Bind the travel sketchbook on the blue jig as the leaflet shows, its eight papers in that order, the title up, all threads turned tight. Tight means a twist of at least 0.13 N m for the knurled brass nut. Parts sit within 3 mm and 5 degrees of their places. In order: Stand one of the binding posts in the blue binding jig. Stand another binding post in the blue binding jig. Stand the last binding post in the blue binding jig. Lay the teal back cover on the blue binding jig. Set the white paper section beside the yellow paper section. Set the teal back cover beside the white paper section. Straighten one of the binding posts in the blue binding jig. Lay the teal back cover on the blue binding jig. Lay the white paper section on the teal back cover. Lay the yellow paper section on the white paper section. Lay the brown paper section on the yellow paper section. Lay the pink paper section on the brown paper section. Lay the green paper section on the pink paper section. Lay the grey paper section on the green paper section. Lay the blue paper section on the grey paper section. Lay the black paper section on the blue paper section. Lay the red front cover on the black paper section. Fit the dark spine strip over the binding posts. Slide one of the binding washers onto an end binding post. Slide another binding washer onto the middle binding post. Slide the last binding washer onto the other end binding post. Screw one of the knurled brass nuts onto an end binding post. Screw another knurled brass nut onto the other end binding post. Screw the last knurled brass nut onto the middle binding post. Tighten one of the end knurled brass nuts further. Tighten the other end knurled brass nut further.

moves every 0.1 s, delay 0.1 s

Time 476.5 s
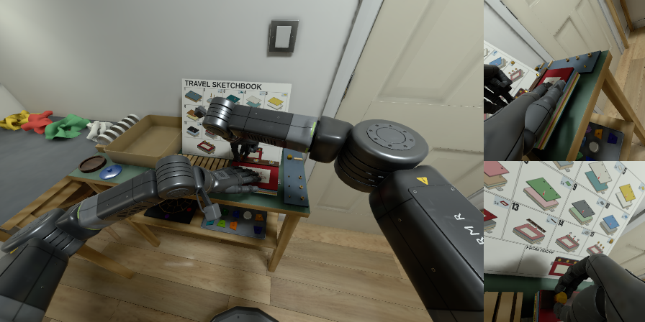C543 R500593355495600499569504572010t513533624i524558625m506559624r490543556l478542551e557543298 L495604319509599509423512438030t556396575i527357597m504347602r482355598l460377585e400586282 E504533

hold
Lm500522518
hold
Rt506516495i498493498m500494498
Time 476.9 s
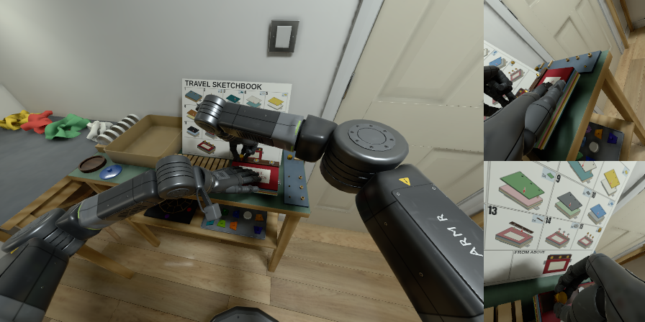C543 R500593355496600500579503562010t514534624i524559625m506559624r490543556l478542551e550543297 L495604319509599508423512438030t556396575i527357597m505347602r482355598l460377585e400586282 E504533

Rt501505499i499498499m500498499
R501499500t500499500i500501500m500501500
R501499500t500499500i500501500m500502500 Lm500522518
R501499500500495501500t500501500i500499500m500500499
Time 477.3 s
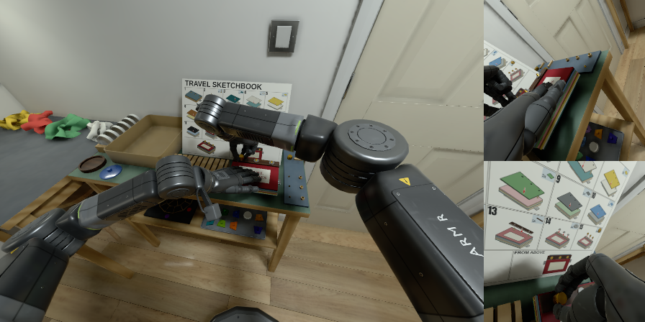C543 R500593355496600500578503562014t513531624i524560625m506560625r490543556l478542551e550543297 L495604319509599508423512438030t556396575i527357597m504347602r482355598l460377585e400586282 E504533

R501499500501475501500t500501500i500501500m500501500
R501499500502454501500t500497499i500504499m500504500
R502499499503441500500i500504500e559498498
R502499498503437500500m500502500
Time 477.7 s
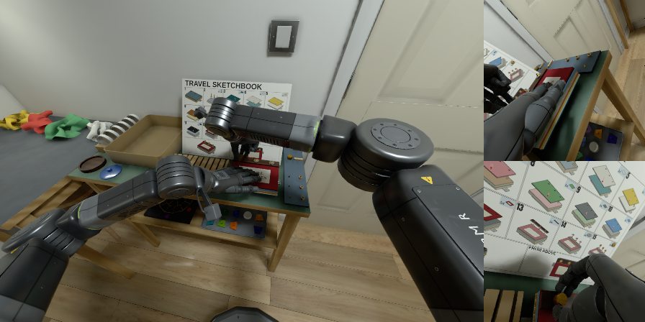C543 R500593356495600499550503587018t513529624i524562625m506563624r490543556l478542551e558543297 L495604319509599508423512438030t556396575i527357597m504347602r482355598l460377585e400586282 E504533

R501499498503437501500
R500500499503438501500t501500500i500501500r500500503l500499501e545512492
R500499500503443501500t501500501m500501501r500499504l501498505e534508492
R500499500503447501500i500501500r500498507l500499504 Lm500521518
